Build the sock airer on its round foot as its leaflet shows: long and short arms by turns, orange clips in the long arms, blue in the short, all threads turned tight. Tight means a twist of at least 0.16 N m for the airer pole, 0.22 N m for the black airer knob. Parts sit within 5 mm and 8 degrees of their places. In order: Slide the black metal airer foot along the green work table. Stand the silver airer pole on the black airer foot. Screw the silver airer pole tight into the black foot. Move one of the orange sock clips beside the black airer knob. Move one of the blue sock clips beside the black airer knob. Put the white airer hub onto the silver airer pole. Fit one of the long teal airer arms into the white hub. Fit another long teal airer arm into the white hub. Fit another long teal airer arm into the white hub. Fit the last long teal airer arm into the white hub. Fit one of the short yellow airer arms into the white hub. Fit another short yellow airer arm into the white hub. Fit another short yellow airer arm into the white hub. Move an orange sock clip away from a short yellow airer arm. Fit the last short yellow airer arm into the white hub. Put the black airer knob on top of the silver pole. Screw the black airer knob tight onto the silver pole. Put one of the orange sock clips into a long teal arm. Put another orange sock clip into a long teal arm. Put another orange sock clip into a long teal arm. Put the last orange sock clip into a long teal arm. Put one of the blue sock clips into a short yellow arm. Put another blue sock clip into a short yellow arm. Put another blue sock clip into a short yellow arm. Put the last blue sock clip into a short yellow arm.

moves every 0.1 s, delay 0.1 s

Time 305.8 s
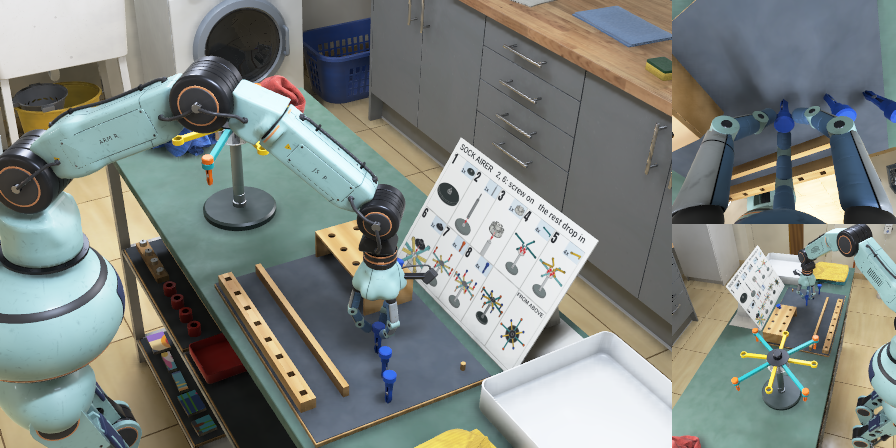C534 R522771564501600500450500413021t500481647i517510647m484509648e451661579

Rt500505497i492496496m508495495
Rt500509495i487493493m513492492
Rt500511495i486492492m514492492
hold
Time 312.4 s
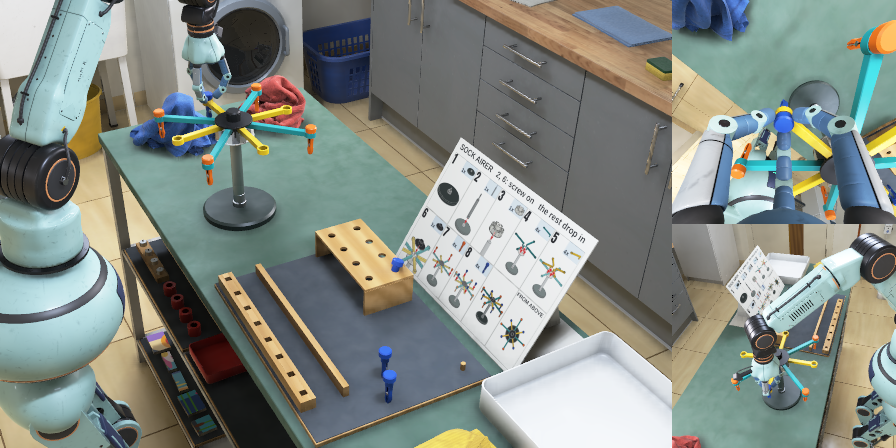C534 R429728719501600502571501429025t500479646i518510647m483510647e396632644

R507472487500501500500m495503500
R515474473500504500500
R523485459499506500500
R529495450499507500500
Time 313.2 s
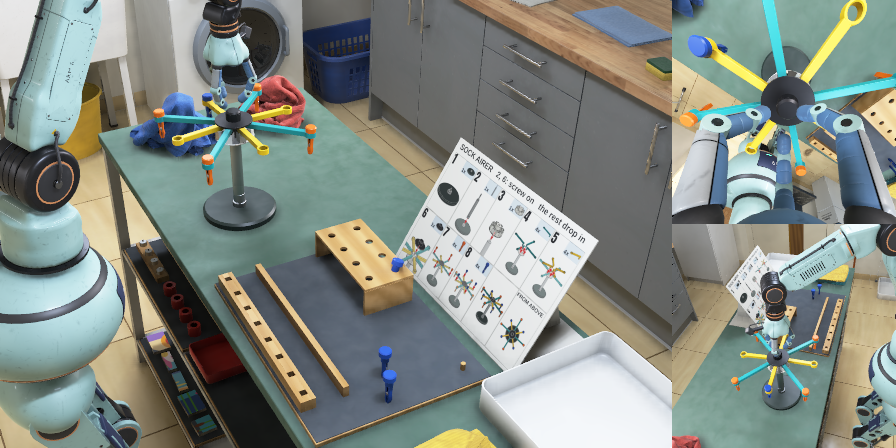C534 R447717687500600502559502419036t500474646i522512647m477513647e397621624

R531503446499508500500
R530506447499507500500
R531510447499508500500
R530513448499508500500
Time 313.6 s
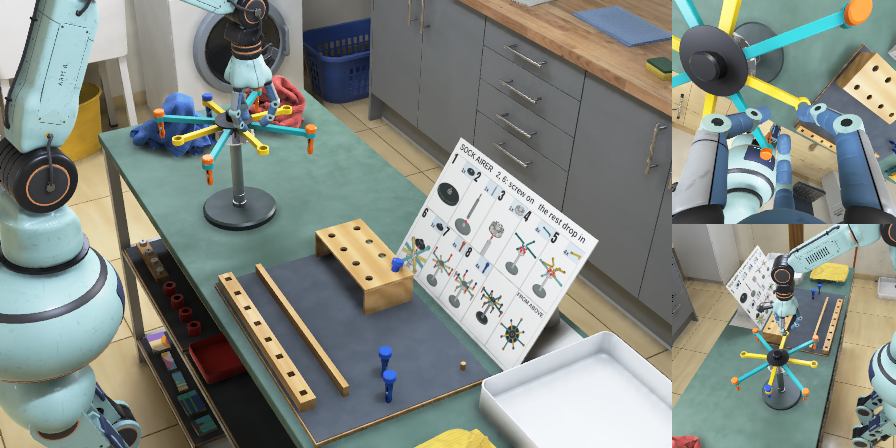C534 R460719663500600502549502413036t500474646i522512647m477513647e398619614

R530515448499508500500
R531516448499508499500
R530517448499508499500
R530518448499507499500
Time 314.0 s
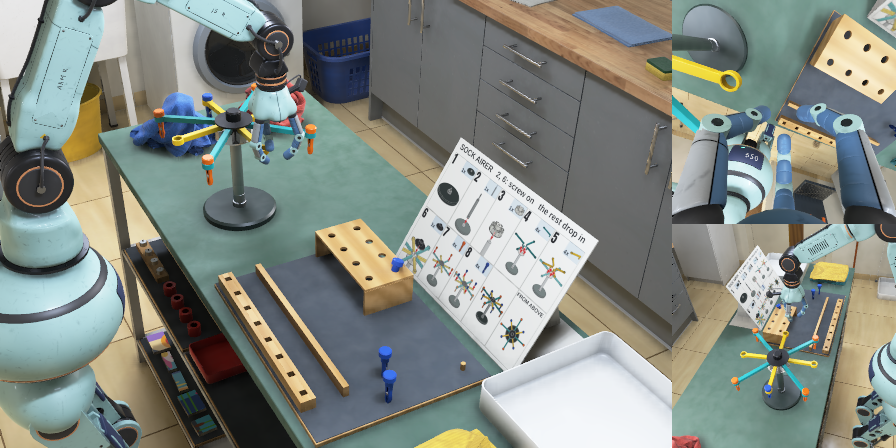C534 R473726640500600502538502407036t500474646i522512647m477513647e403619609

R530518448499507500500
R530518449499508500500
R530518449499508499500
R530518449499508499500
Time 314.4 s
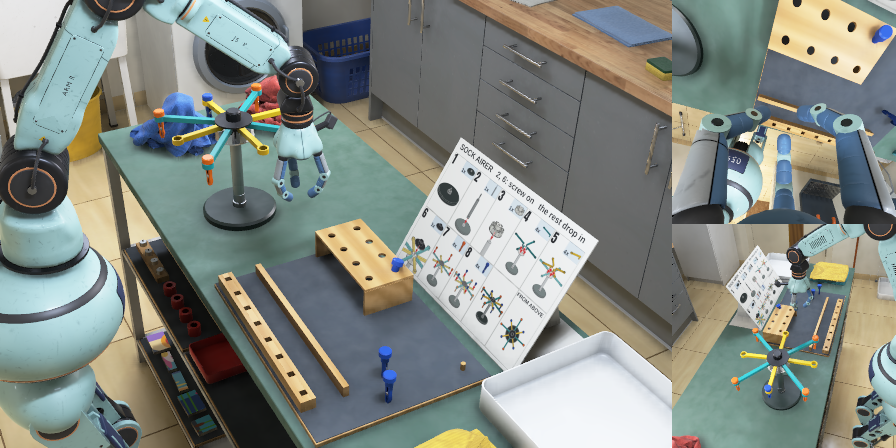C534 R486733617500600502527502404036t500474646i522512647m477513647e413623604

R531518449499508500500
R530518449499508500500
R530519449499507499500
R530519448499507499500
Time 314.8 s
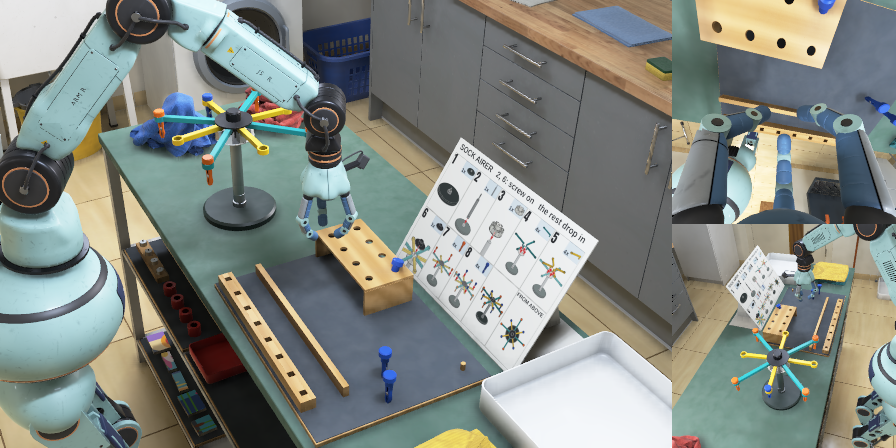C534 R499741595500600501515501401036t500474646i522512647m477513647e425630596

R530518448499508499500
R531518448499508499500
R531519449499508500500
R531519448499508500500
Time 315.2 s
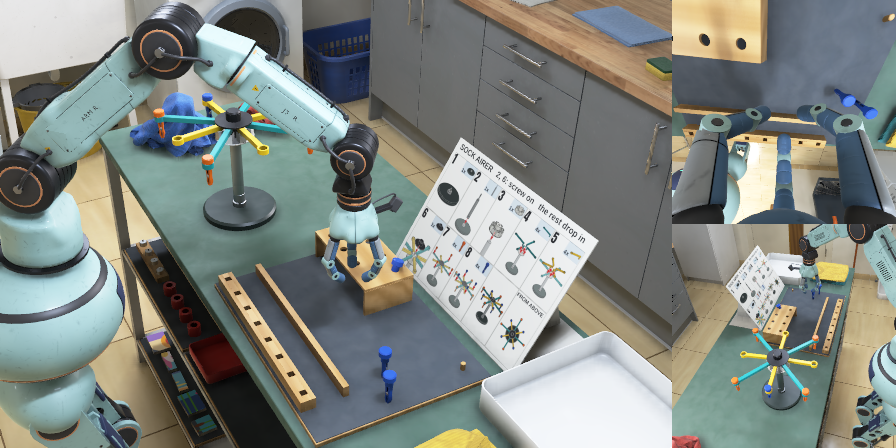C534 R512749572500600501503501400036t500474646i522512647m477513647e437641586

R530519449499507499500
R527520454499507499500
R519522468499505499500
R511523483499503499500
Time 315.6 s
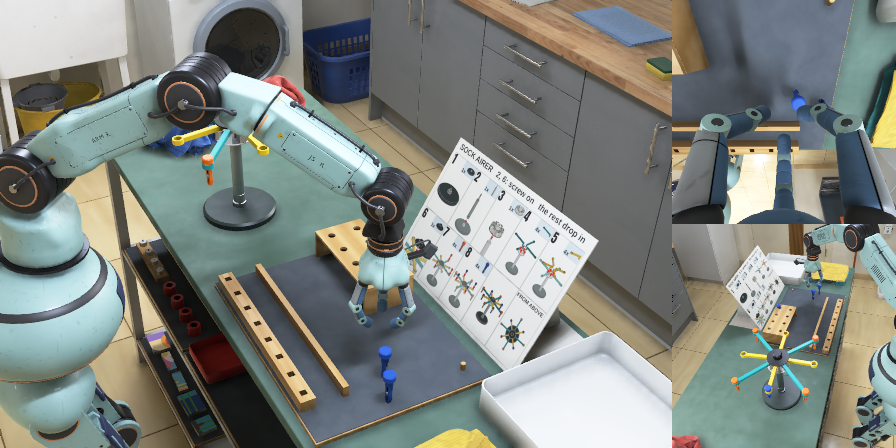C534 R524757551499600501492501400036t500474646i522513647m477513647e447657574

R505514494
R502505499
hold
hold
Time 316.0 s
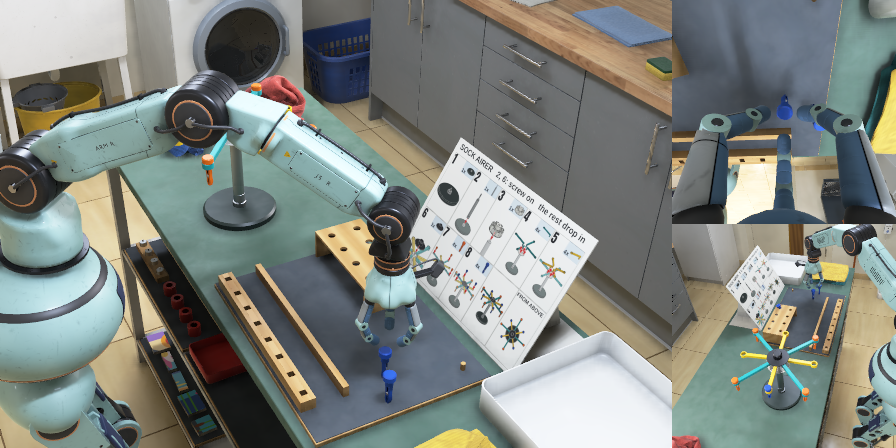C534 R526762548500600500490500400036t500474646i522512647m477513647e450664571

hold
R497509498
R495517497
R497519498
R499516499
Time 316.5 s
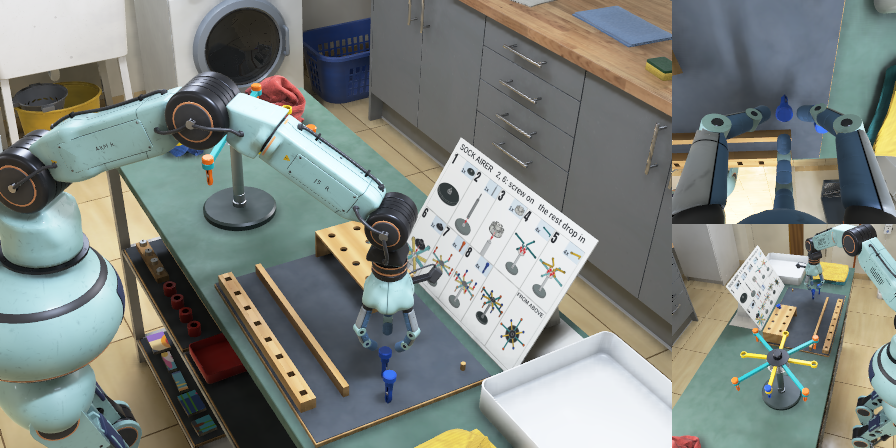C534 R525766547500600500490500400036t500474646i522512647m477513647e451664571

R500511500
R500506500
R500503500
hold
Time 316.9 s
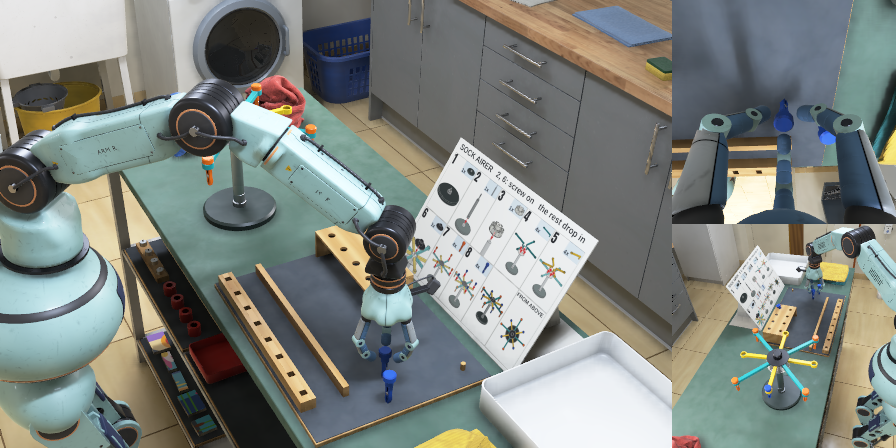C534 R525771547500600500490500400036t500474646i522512647m477513647e452667570

hold
hold
Rt500504500i495498500m505497500
hold
Rt500505500i495498500
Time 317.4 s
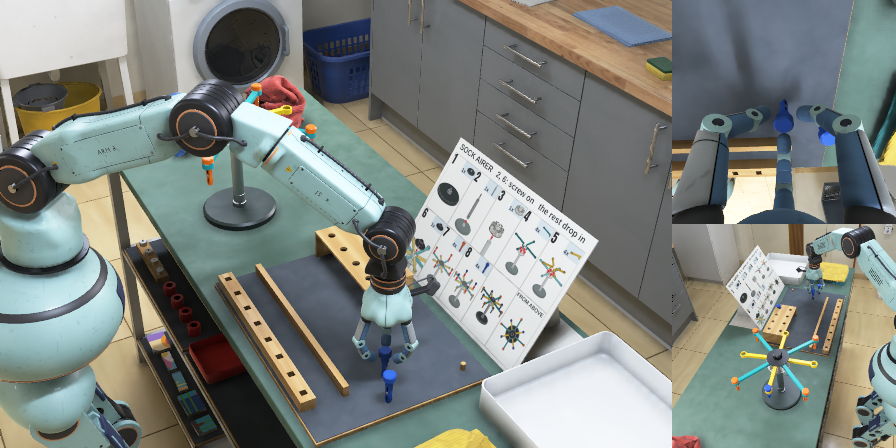C534 R525771547500600500490500400032t500476646i521512647m479512647e452667570

Rt500504500i495497500m505497500
Rt500504500i496497500m505497500
Rt500504500i495497500m505497500
R500500500500501500500t500501500i499499499m502499499
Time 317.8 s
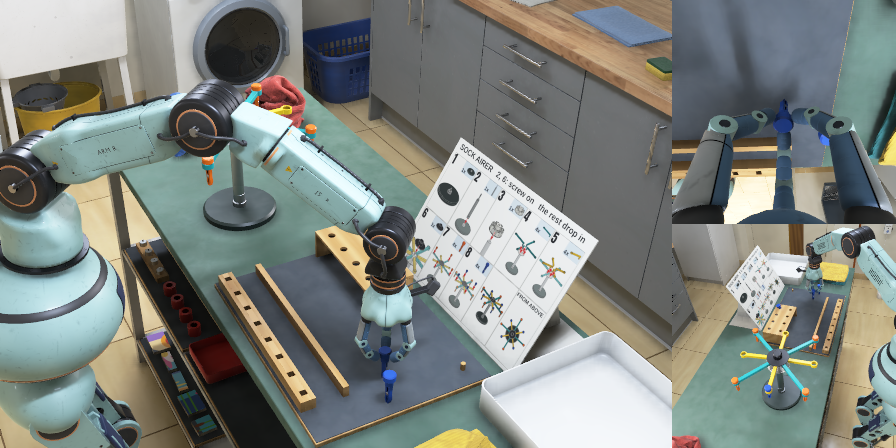C534 R525771547500600500490500400022t500480647i516509647m484509647e452667570

Rt500504498i493496496m506496496
Rt500508496i488494493m511493493
Rt500511495i486492492m514492492
R500498500
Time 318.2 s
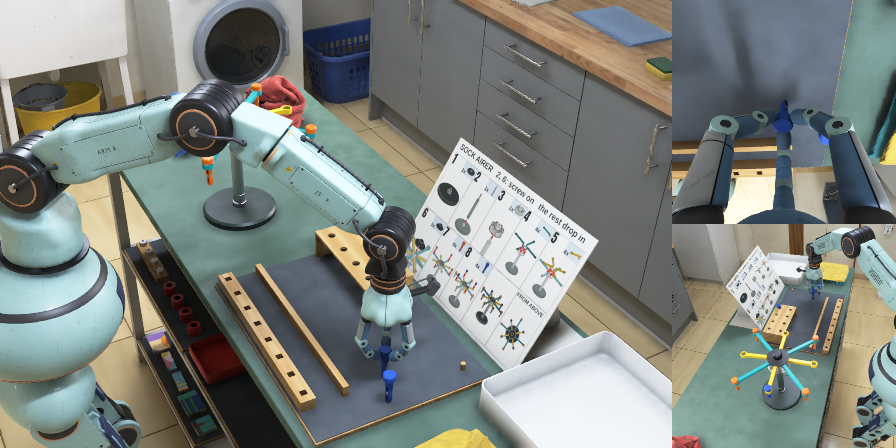C534 R525771547500600500489500401019t500481646i515508646m485508646e452667570

R500488501
R499476504500499500500
R495468516500497500500
R490467530500494500500
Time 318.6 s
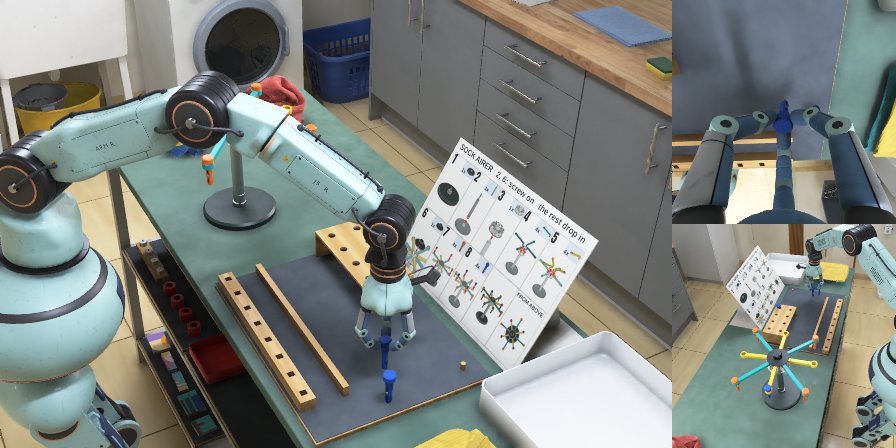C534 R525764549501600500491500400019t500482646i514508646m485508646e450664571

R486470544500491500500
R483474552500489501500
R483476555500489501500
R483476555500489501500
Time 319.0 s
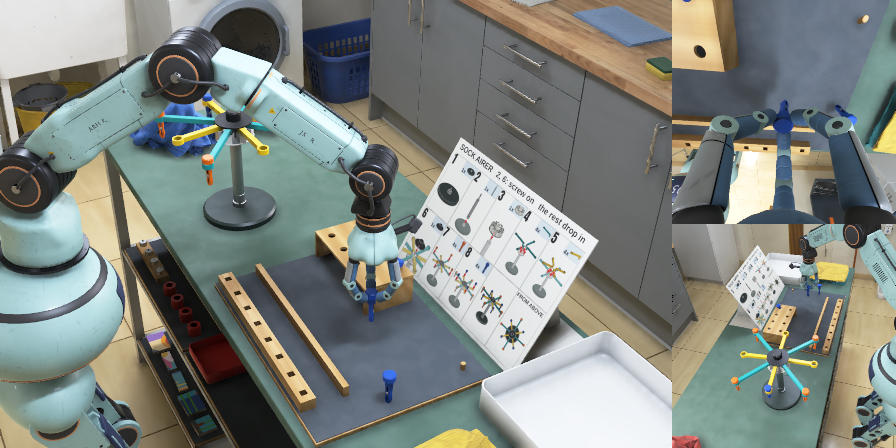C534 R518752569501600499505499400019t500482646i514508646m485508646e443649581

R483476555501489501500
R482476556501489501500
R483477555500489500500
R483476556500489500500
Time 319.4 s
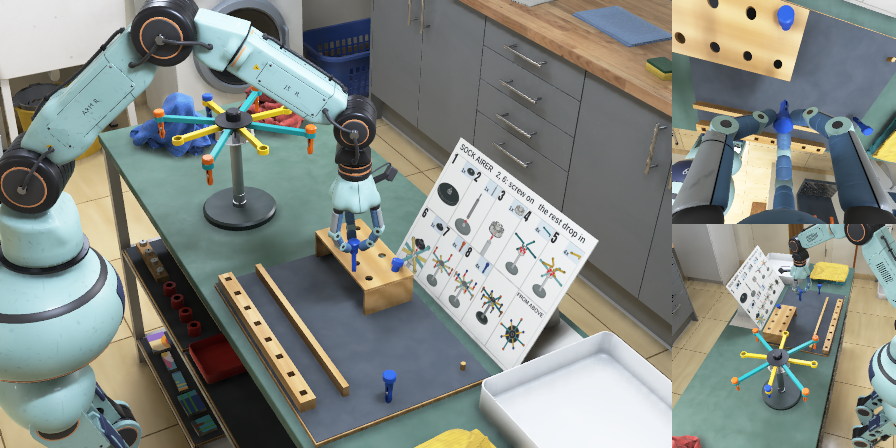C534 R510741593501600499522499402019t500482646i514508646m485508646e435638593

R483477555501489501500
R482477555501489501500
R483476556501489501500t500510495i488493494
R483476556501489501500
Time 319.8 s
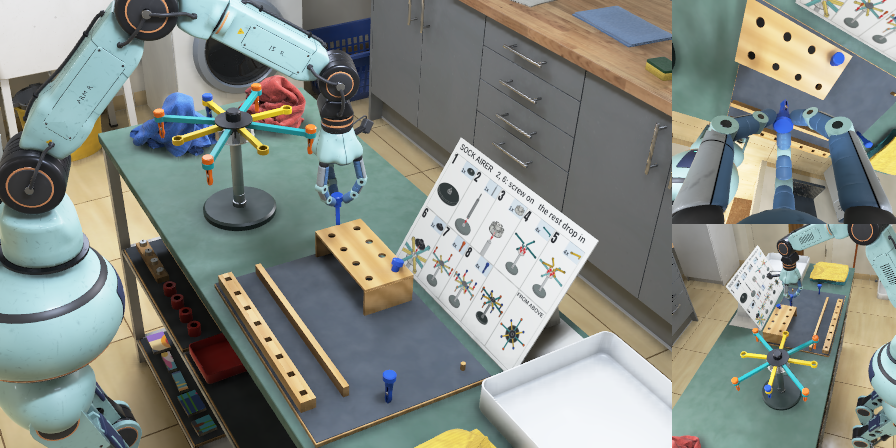C534 R503731617501600499538499407019t500482646i514508646m485508646e426631603

R483476555500489501500
R483476554500489500500
R483476556501489500500
R482477556501489501500
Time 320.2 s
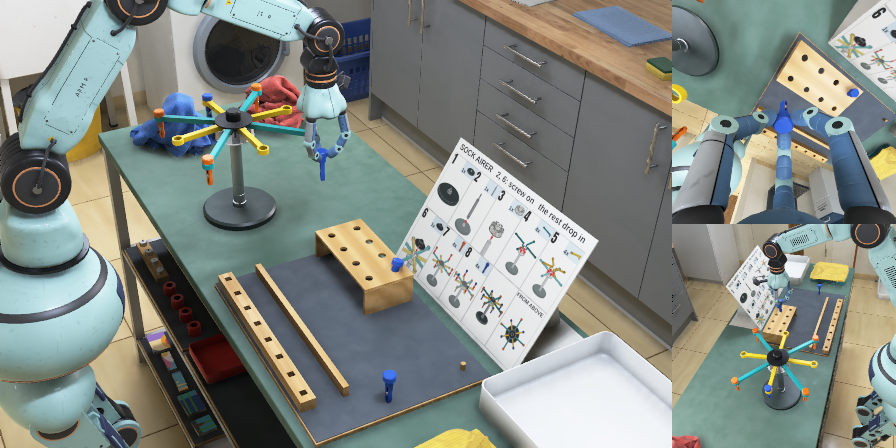C534 R495720641501600499553499415019t500482646i514508646m485509646e419628611

R482479555501488501500
R483481556501488501500
R482485558500489501500
R482490559500489500500
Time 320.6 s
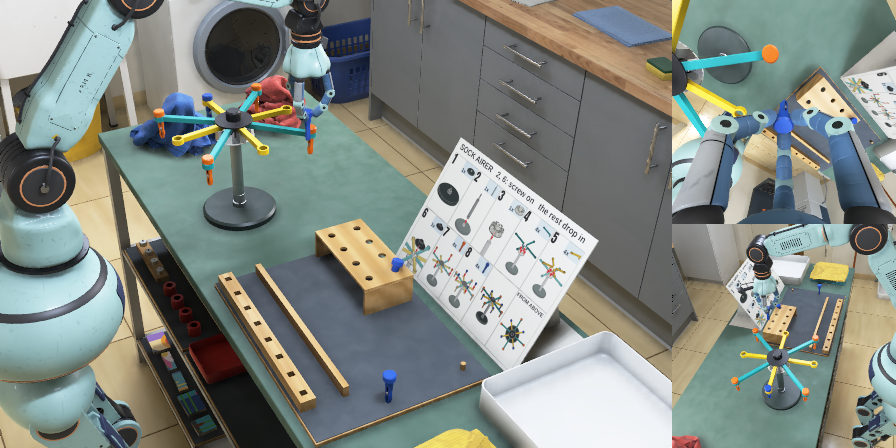C534 R487711666500600500567500426019t500482646i515508646m485509646e416628620

R481495559501489500500
R481499560501490500500
R482501559501490500500
R483503555501489500500
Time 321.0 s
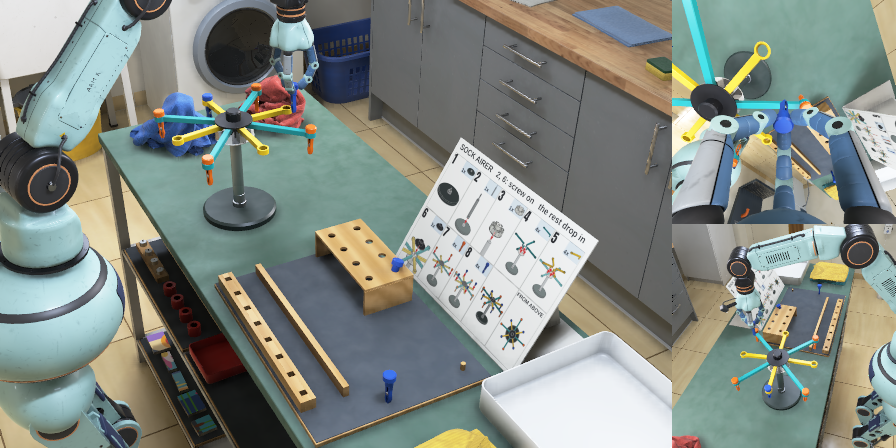C534 R479709692501600499578499437019t500482646i515508646m485509646e416634632

R487508542501491501500
R492512525500495501500
R497508511501497500500
R499502503m512492494
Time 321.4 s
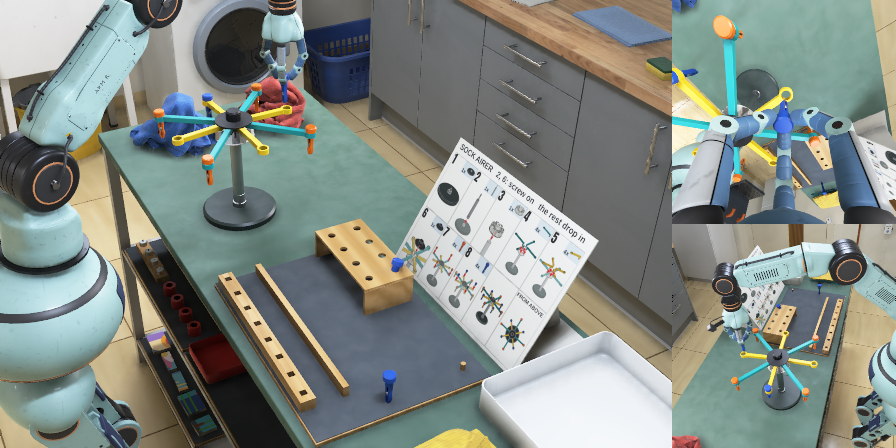C534 R474713708500600499584500446019t500482646i515508646m485509646e417643643

hold
hold
hold
R502502500
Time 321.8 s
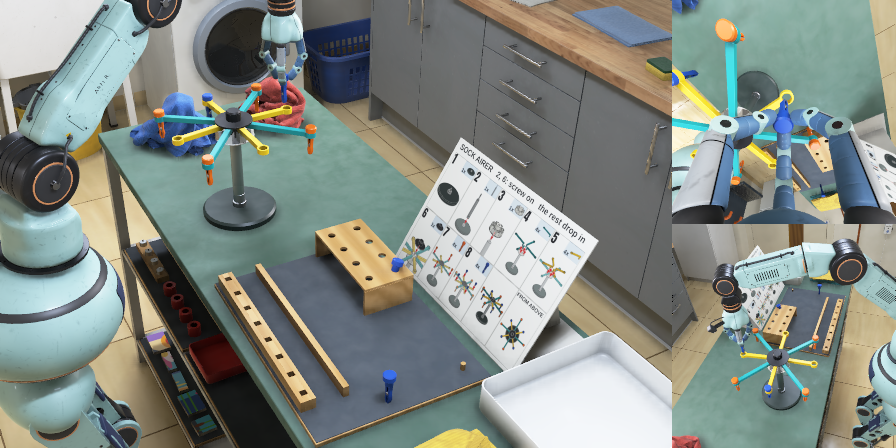C534 R474713708500600500585500447019t500482646i514508646m485508646e416642643

R503503500500500501500
R503503501
R503504501500500501500
R502507501
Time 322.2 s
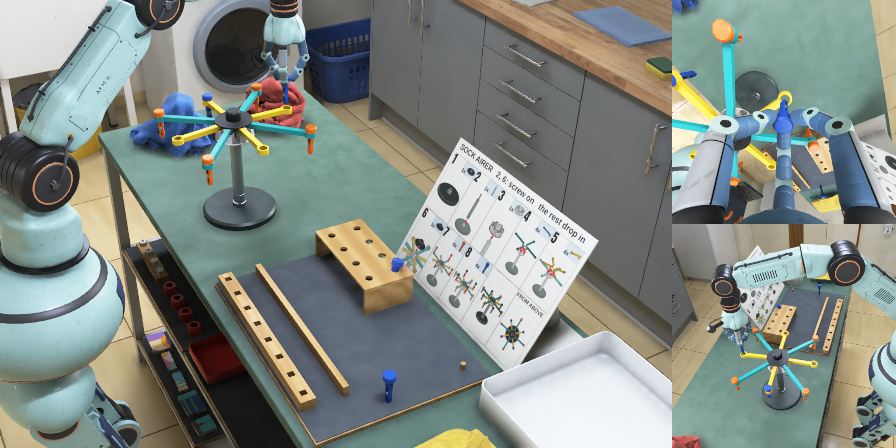C534 R475714709499600500585501447019t500482646i514508646m485508646e417644644

R501510500
R500514500
R500516500
R500517500
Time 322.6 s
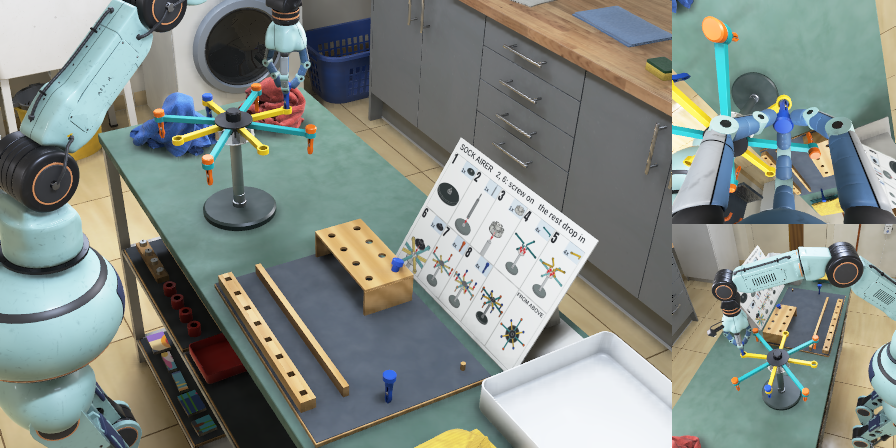C534 R475719709499600500585501447019t500482646i514508646m485508646e418645644

R500517500
R500515500
R500513500
R500511500
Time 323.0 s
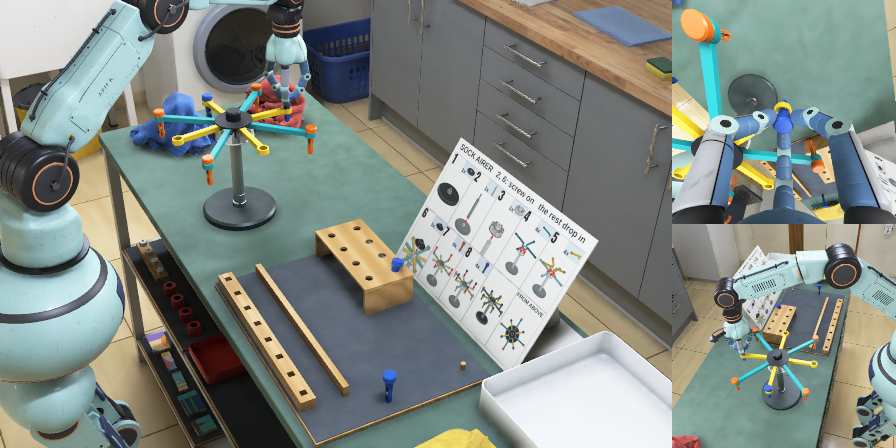C534 R475726709499600500585501447019t500482646i514508646m485508646e419646645

R500509500500501500500
R500505500
hold
hold
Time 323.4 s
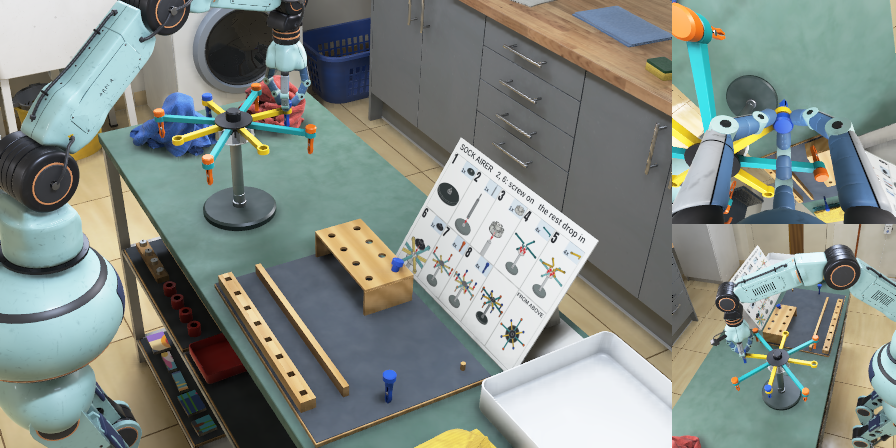C534 R475729709498600500584501446019t500482646i514508646m485508646e419647645

Rt500505498i494496498m507496497
Rt500501500i499500500m501500500
Rt500498500i502501500m498501500
R500499500t500496500i503502500m496502500
R501489498t500493499i507504499m493504499
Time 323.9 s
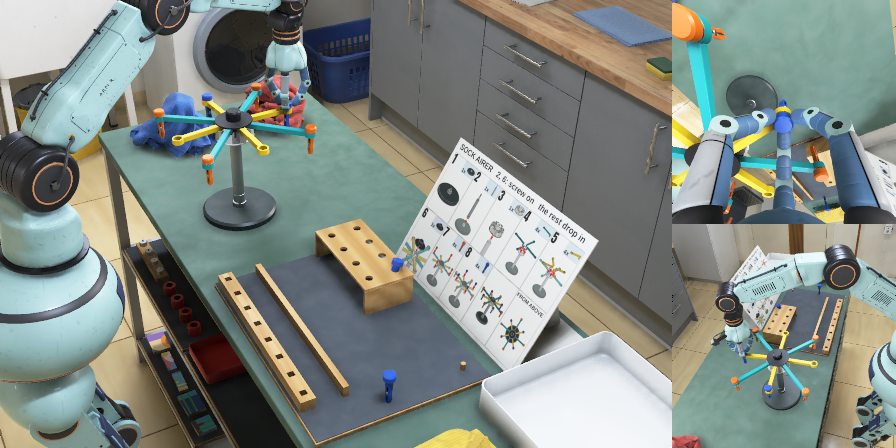C534 R475729709498600500584501446021t500481646i515509647m484509647e419647645

R502479493t500493500
R507480477500501500500t500497500i505502500
R512486459499503500500
R515492448500504500500t500501501m500500501
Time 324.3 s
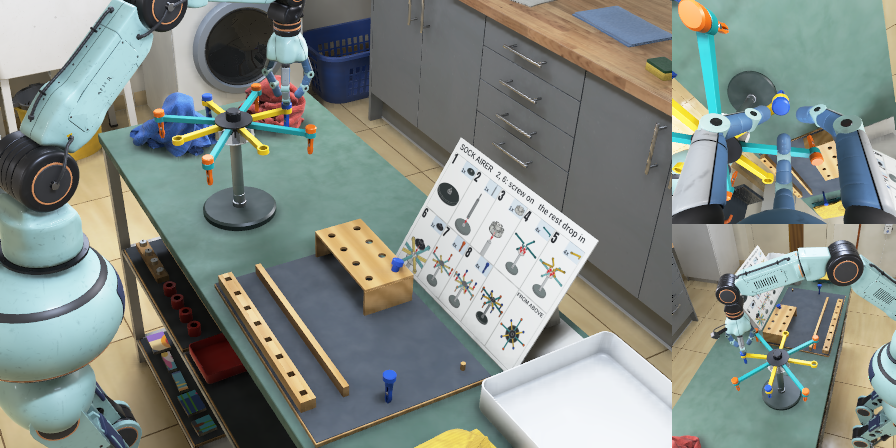C534 R477723704499600500584501446035t500474646i522513646m478513646e419643642

R516498444500505500500
R517501442499505500500
R517501442499504500500
R517504442499504500500
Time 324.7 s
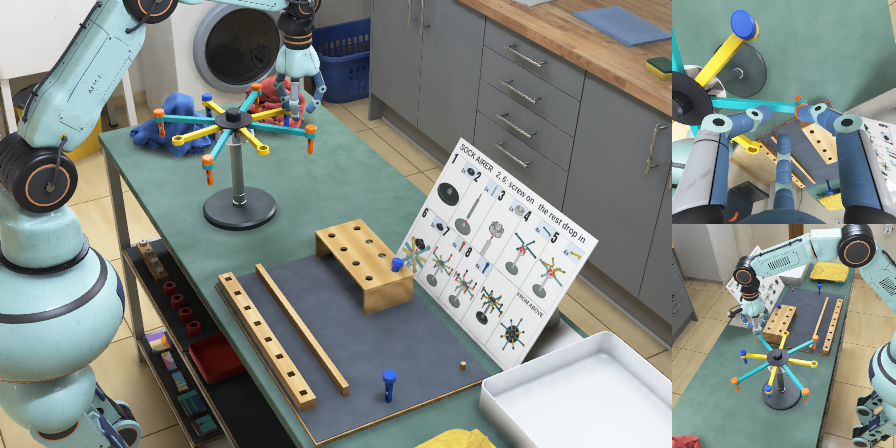C534 R484721680499600500580501440036t500474647i522513646m477513647e418634629

R517507443499505500500
R517510443499505500500
R517513444500505499500
R517515443500505499500
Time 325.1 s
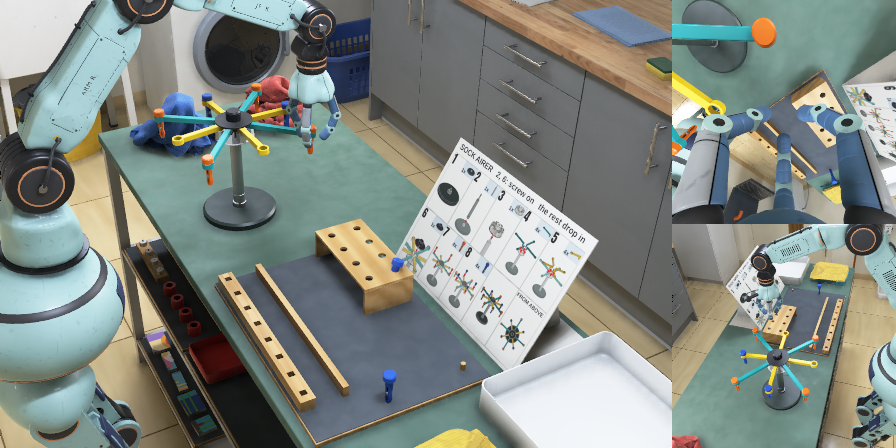C534 R491724655499600500576501435035t500474647i522513646m478513647e419630618

R516515444499504500500
R516515445499504500500
R517516444499505499500
R517516443499505499500
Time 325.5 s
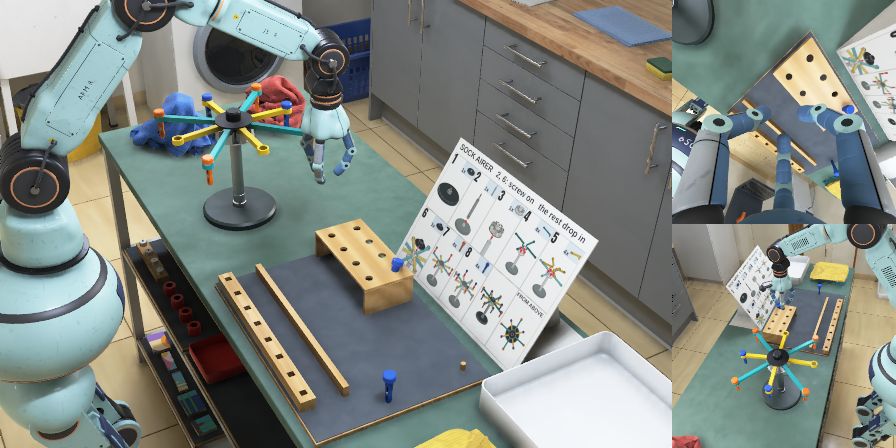C534 R498730630499600501571501430035t500475647i522513646m478513647e423630609

R517515444499504500500
R517515444499504500500
R517516444499504499500
R516516443499505499500
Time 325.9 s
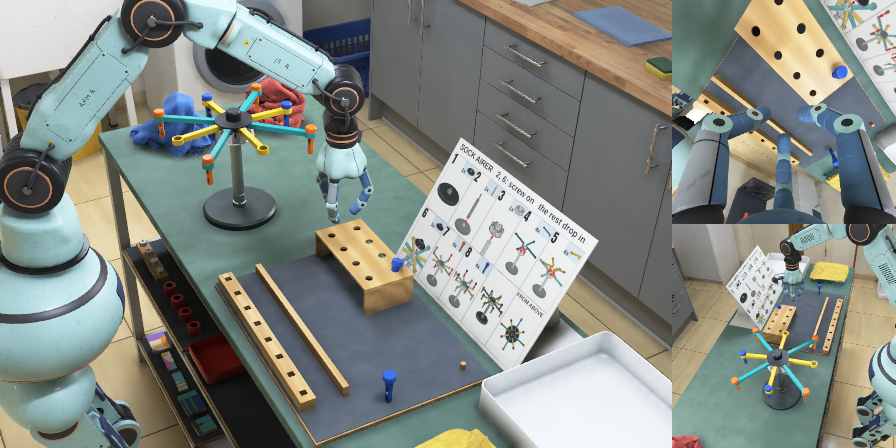C534 R506737605499600500566501425035t500475647i522513646m478513647e430634600

R516516443500505499500
R517516444500504500500
R517515444499504500500
R517516444499505499500
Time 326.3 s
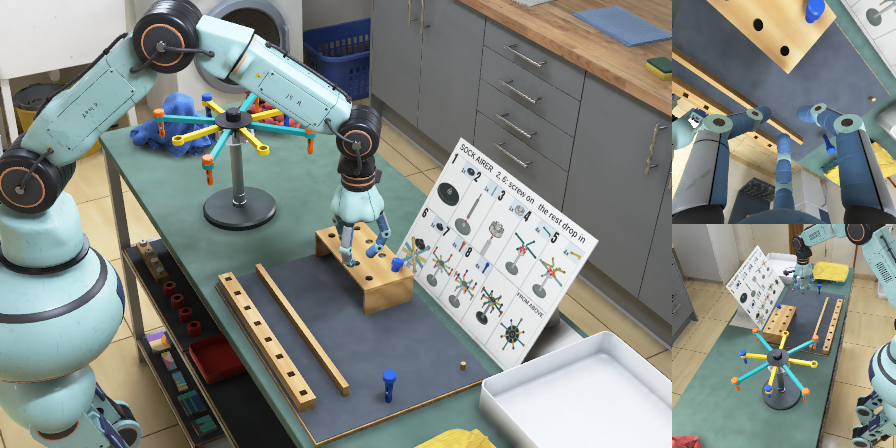C534 R513744580499600501561501420035t500474647i522513646m478513647e437641588

R516516444499505499500
R516515444499504499500
R517515444499504499500
R516517446500505499500
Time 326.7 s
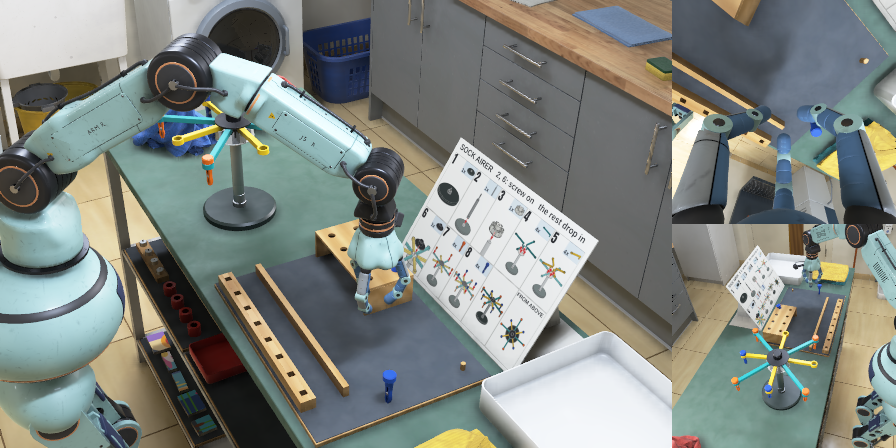C534 R521751555499600500555500416035t500474647i522513646m478513647e445652576

R514518450500504500500
R510520465499503500500
R506521481499502499500
R503513493
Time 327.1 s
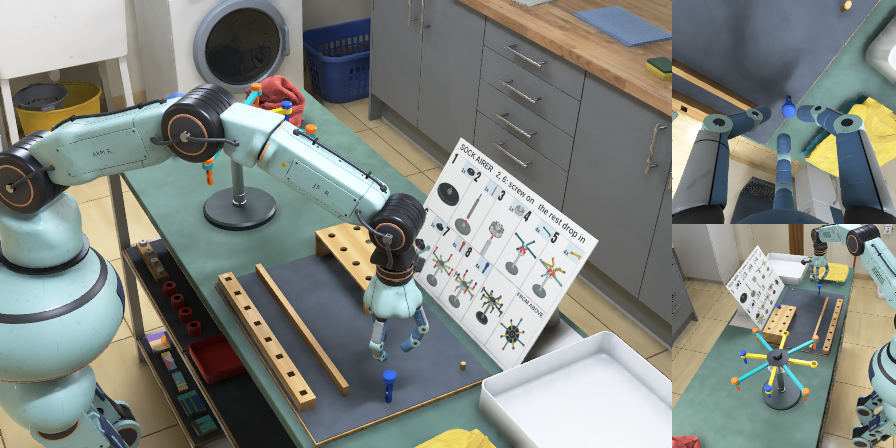C534 R526759535499600500550501413035t500475647i522513646m478513647e450668564

hold
R500500500
hold
hold
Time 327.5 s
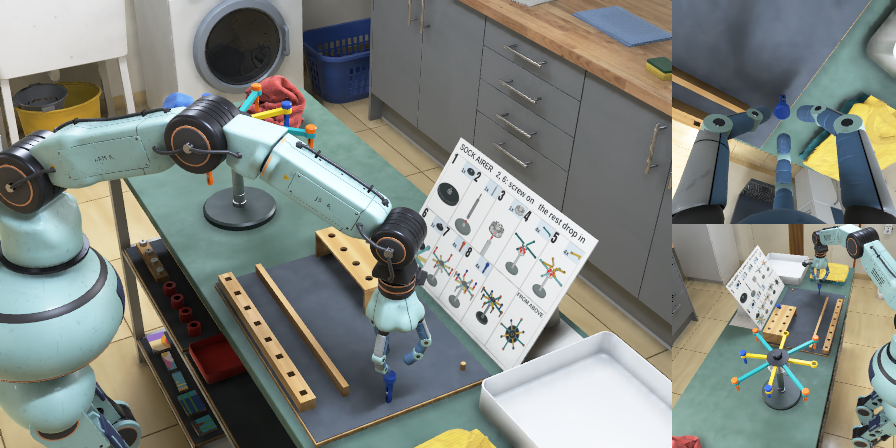C534 R527762533500600500549500413035t500475647i522513646m478513647e451670563

R498508499
R495516497
R496519497
R499516499
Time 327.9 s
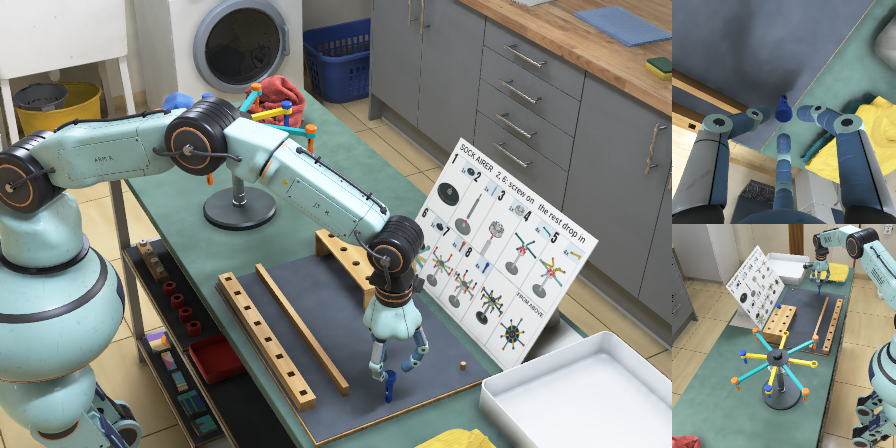C534 R526767532500600500549500413035t500475647i522513646m478513647e451671563

R501511500
R500506501
hold
R500501500
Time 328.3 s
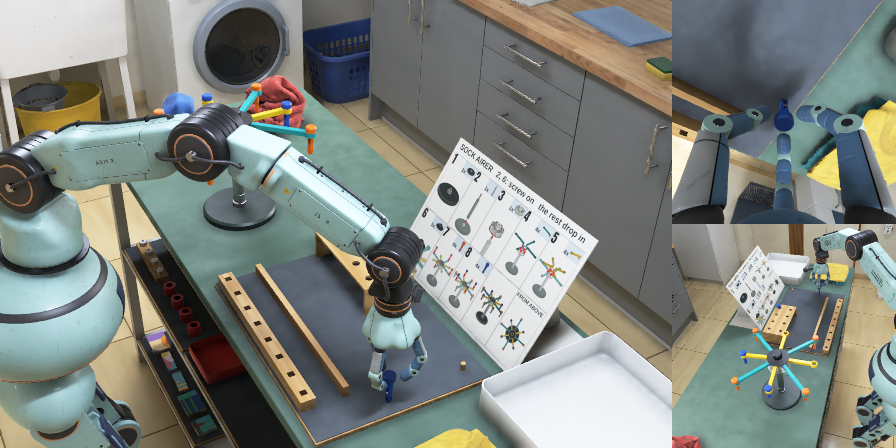C534 R526771532500600500549500413035t500475647i522513646m478513647e452674562

hold
hold
Rt500506500i496498501m505497500
hold
Rt500506500i496498500m505497500
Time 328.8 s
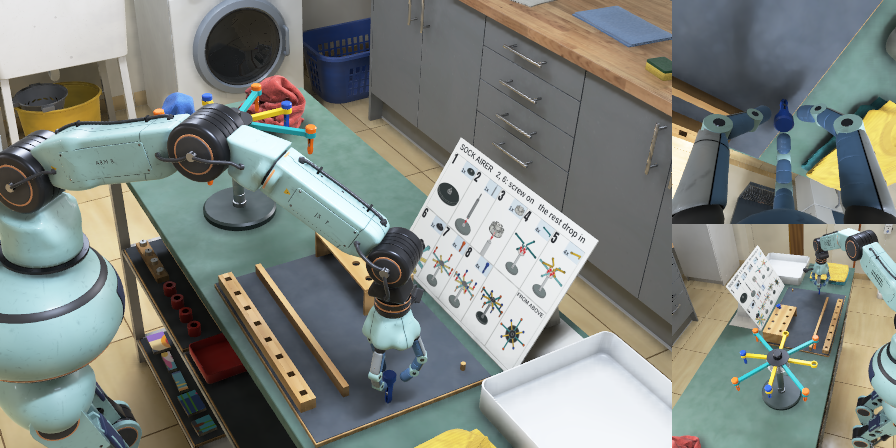C534 R526771532500600500549500413034t500476647i522512647m478512647e452674562

Rt500506500i494497500m506497500
Rt500506500i494497500m505497500
Rt500506500i495497500m506497500
Rt500503498i496497497m505497497
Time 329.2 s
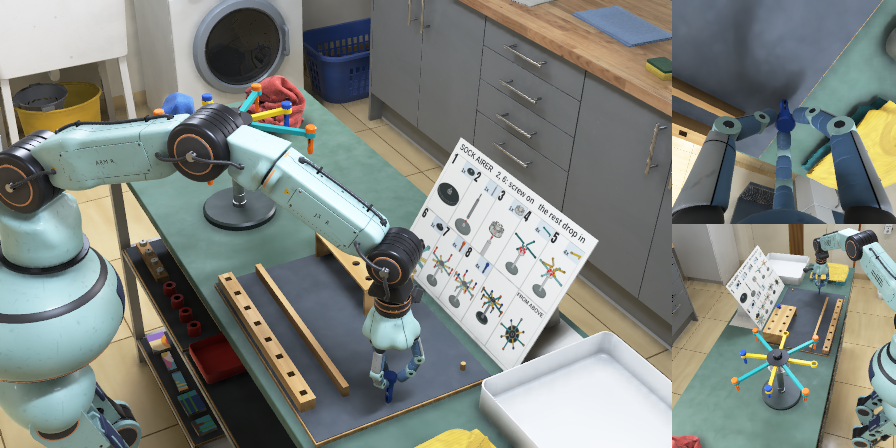C534 R526771532500600500549500413021t500483647i517510648m484509648e452674562

Rt500507496i490494494m510494494
Rt500510494i485491491m515491491
Rt500511494i485492492
R500498500
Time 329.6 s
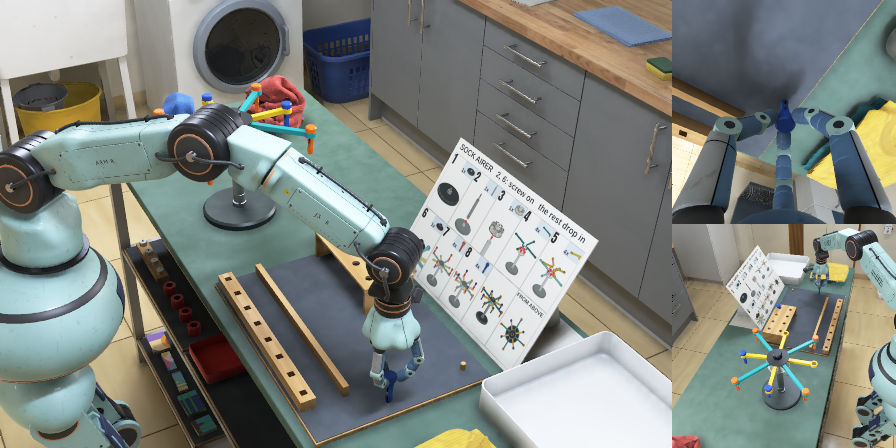C534 R526771532500600500549500413019t500484647i516509647m485508647e452674562

R499488501
R498477503500499500500
R490469512500496500500
R481467524500493500500
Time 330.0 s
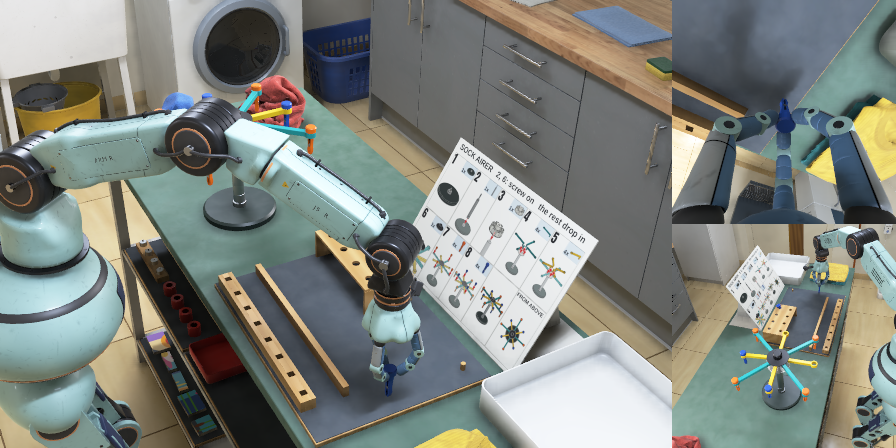C534 R526766532500600500550500413018t500484646i516509647m485508647e451670563

R473470535500490500500
R468475543500488501500
R466478545500487501500
R466478545500487501500
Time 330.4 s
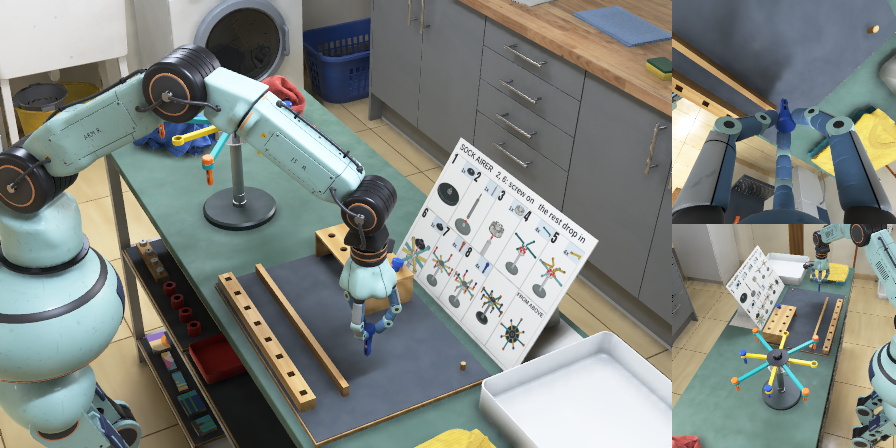C534 R515753547501600499562499421018t500484646i516509647m485508647e442650572

R465478545500487501500
R465478545501487501500
R466478546501487501500
R466478546500487501500
